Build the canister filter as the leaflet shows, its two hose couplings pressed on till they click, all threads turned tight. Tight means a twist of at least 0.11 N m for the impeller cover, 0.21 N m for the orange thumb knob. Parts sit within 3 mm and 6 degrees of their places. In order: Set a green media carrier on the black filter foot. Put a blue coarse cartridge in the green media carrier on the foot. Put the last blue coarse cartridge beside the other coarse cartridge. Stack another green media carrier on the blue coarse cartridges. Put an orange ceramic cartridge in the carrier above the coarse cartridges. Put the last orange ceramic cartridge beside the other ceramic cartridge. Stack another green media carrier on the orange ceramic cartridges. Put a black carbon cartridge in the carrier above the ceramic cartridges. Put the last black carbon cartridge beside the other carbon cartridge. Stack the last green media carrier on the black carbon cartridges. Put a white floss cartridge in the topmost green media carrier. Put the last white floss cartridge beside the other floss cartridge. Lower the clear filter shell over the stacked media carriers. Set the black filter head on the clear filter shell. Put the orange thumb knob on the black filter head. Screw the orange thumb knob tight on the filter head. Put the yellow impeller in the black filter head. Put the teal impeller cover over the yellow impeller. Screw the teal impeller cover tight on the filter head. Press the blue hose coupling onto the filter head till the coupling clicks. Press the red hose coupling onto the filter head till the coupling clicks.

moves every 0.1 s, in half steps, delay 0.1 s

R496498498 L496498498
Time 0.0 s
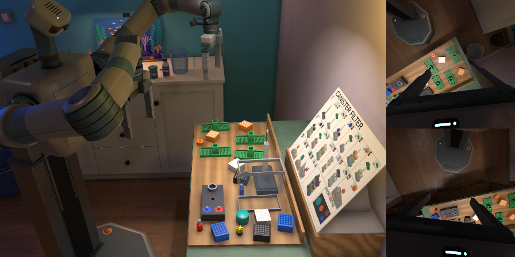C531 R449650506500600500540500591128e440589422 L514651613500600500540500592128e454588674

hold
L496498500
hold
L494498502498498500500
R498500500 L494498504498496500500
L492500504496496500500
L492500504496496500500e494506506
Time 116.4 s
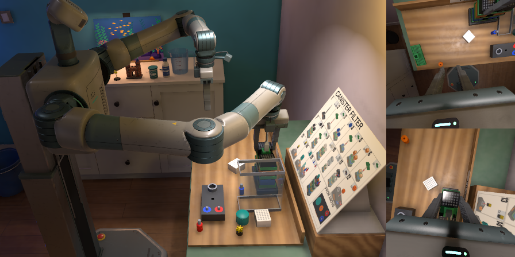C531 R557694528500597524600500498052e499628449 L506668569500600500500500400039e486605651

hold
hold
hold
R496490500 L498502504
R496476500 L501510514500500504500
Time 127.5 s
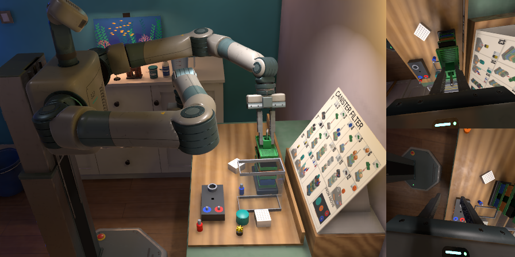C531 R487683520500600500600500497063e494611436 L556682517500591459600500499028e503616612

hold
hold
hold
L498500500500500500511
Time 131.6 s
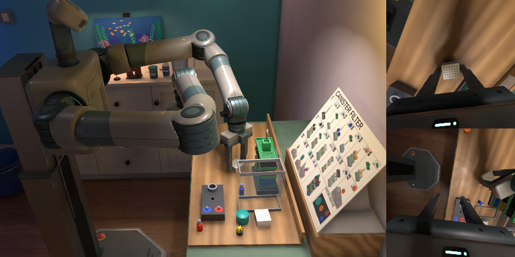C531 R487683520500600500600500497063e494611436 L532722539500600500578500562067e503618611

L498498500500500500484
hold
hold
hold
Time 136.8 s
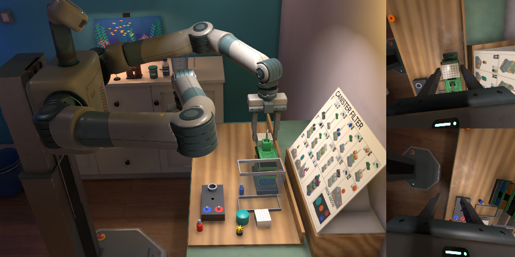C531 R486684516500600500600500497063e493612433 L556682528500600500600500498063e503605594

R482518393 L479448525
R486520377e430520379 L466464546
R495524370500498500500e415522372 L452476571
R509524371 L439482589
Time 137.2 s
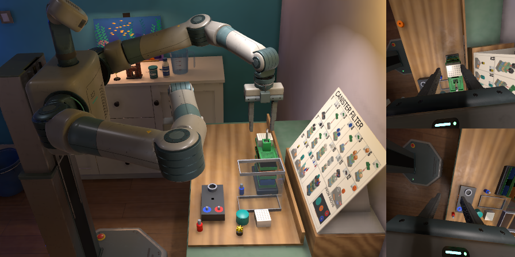C531 R484686500500600501600500498063e484615416 L553675532500600500600500498063e502599599

R532528378498498500500 L431484600e472476616
R554530387498498500500 L427486604e466478618
R579532404498498500500 L425486606e462482614
R598532421 L425486608e456488614
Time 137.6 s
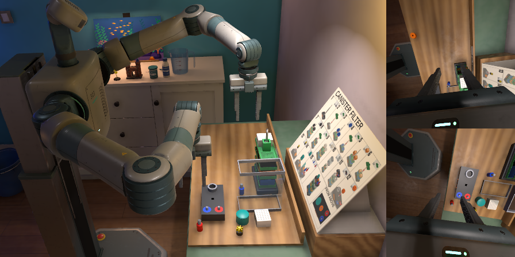C531 R491692476500600501600500500063e469619396 L541671550501600500600499498063e497594619

R613532440498498498500 L427486608e452490611
R622530456498498498500 L429486606e447494607
R628528467 L435488595e449494593
R631528475 L442490581
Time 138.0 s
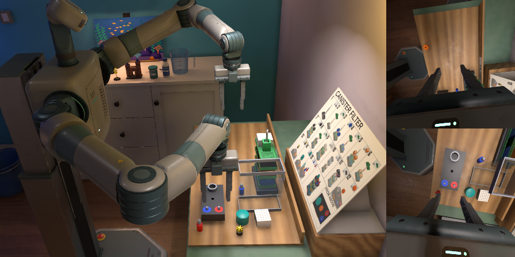C531 R508697466499600501600501501063e465623393 L530670566501600500600499498063e488592640

R633528481500498498500 L457492560
R631528481 L470494542
R619530484 L481496525
R601534487
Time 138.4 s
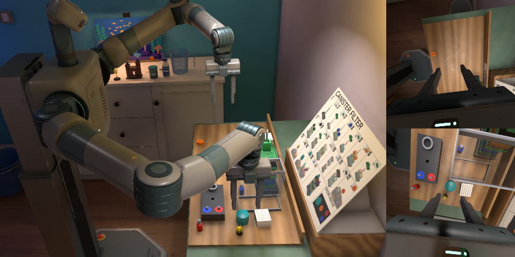C531 R533703461499600501600501502063e473626400 L522668578500600500600500498063e481591651

R570534492498498496500
R540530498
R516520503
R506508502500500498500
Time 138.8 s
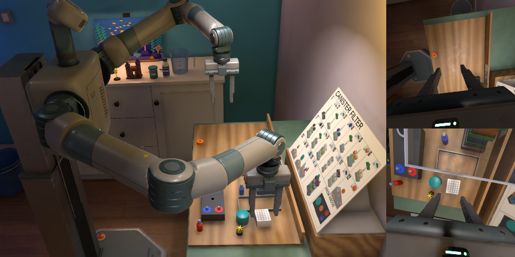C531 R545709459499600500600501503063e479629407 L521668579500600500600500498063e480591653

hold
hold
R498498502
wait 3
R498496504
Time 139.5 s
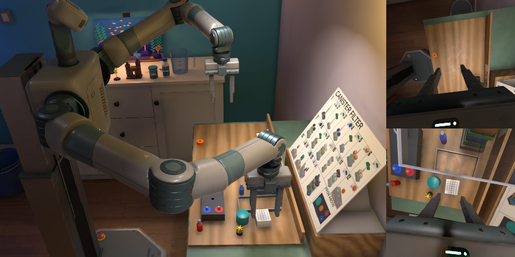C531 R546710460500600500600500503063e479630407 L521668579500600500600500498063e480591653

hold
L498498500
hold
hold
R498510500e504500506
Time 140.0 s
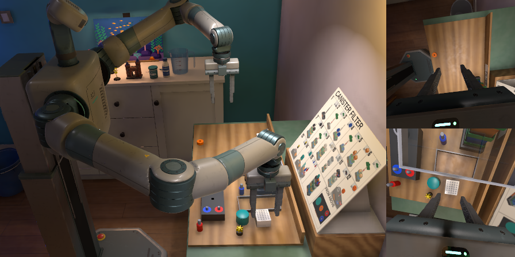C531 R546710460500600500600500502063e479630408 L521668579500600500600500498063e480591653

R498526502
R498544502
R498554502
R498550500
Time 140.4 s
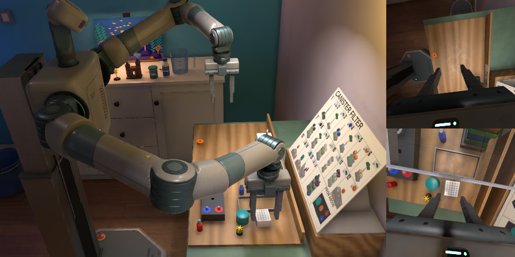C531 R546715460500600500600500502063e480631408 L521668579500600500600500498063e480592653

R496540502
R498522500
hold
R498502500
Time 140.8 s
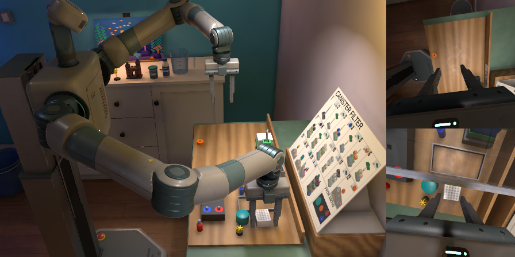C531 R546722460500600500600500503063e480635409 L521668579500600500600500498063e480592653

R498498500500500500482
hold
R498498500
R498498500500500498497
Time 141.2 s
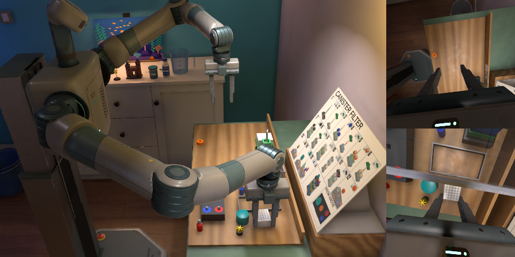C531 R546722460500600500600500503047e480635409 L521668579500600500600500498063e480592653

hold
hold
R498498500500500500496
R498498500500500500508
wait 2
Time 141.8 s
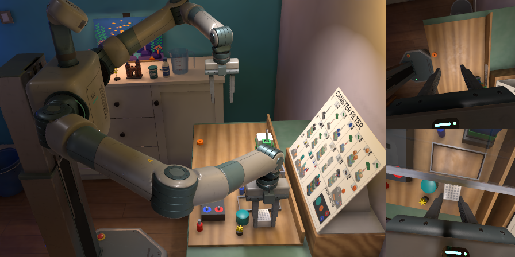C531 R546722460500600500600500503046e480635409 L521668579500600500600500498063e480592653

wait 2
R498484502500500500506
R498464502
R498436500
R498412500
R498388500
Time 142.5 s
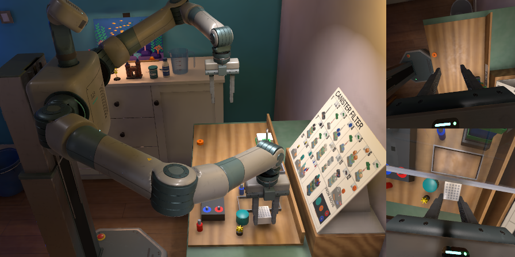C531 R546717460500600500600500502046e479633408 L521668579500600500600500498063e480592653

R496374500
R498366500
R498362500e502434506
R504362500500498502500e505428514
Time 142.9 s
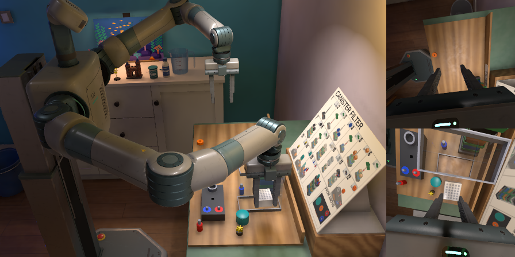C531 R546697460501600500600499503046e479623407 L521668579500600500600500498063e480592653

R512362501500494502500
R528370503500486500500
R546378504500476500500
R566402505498468500500
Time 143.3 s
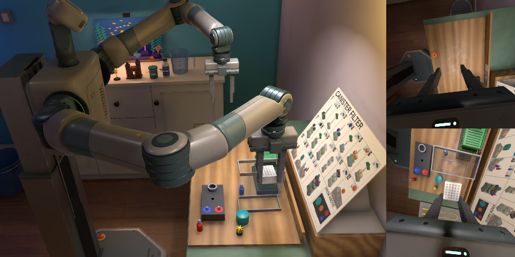C531 R548673460500600501600500506046e479611409 L521668579500600500600500498063e480592653

R582428506498460500500
R592460507498456498500
R597482509500454498500
R589500511500454498500
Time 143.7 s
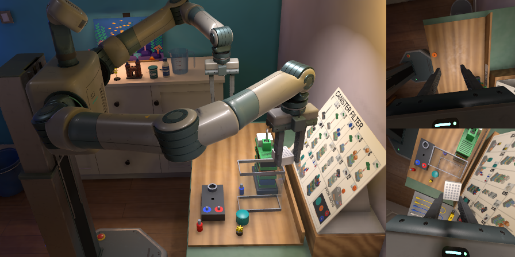C531 R561659461499600500596501528046e487605423 L521668579500600500600500498063e480592653

R579508516500454496500
R563510525498452496500
R548510532498452496500
R532510540498452498500
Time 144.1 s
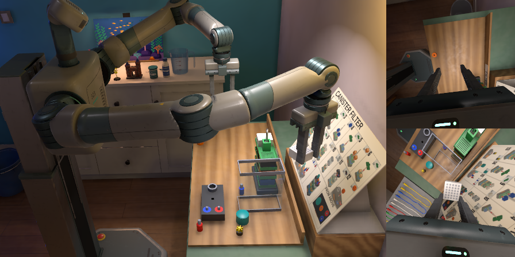C531 R576660464499600501585500553046e495606441 L521668579500600500600500498063e480591653

R518512547498454498500
R503512556500454498500
R489512561500454498500
R473510567500452498500
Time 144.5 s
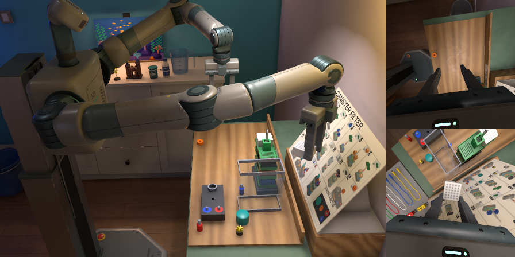C531 R581661471499600500569501573046e498607454 L521668579500600500600500498063e480591653

R462510574502452500500
R454512580502454500500
R448512583502454502500
R446512585500454502500
